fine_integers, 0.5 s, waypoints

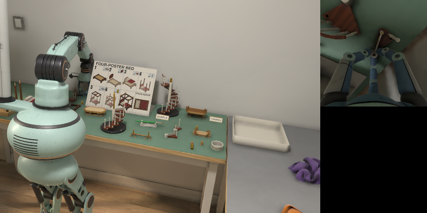R 618 195 22, -9 8 -99, 99 10 -8, 14, tips 0 -14 148, 14 8 148, -12 7 148. Base. Camera -1159 -765 795, 90 20 -39, 26 -96 8
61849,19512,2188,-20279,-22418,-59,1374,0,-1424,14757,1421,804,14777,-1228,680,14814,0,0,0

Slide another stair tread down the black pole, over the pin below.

61866,19530,3251,-20277,-22415,-53,39,0,-164,13945,-214,-115,13662,472,-240,13698,2,10,0
